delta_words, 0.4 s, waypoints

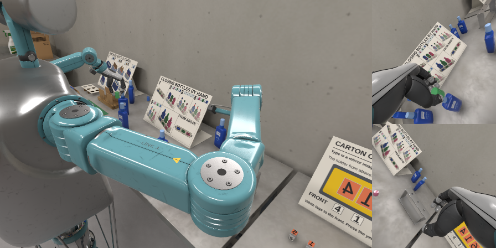R 192 401 592, 0 100 1, 49 -1 87, 48, tips 15 16 125, 22 78 126, 4 78 125. L -343 464 1107, 0 100 0, -90 0 -43, 17, tips 15 -29 125, 22 -61 126, 4 -62 126. Base. Camera 708, 2 50 87, 100 -5 0

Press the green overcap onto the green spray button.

R right 1 up 1 tipaway 0 close 1t500500500i500500500m500500500 L right 60 up 10 near 80 tipaway 0 close 14t501488497i499507498m500503498 B500500500
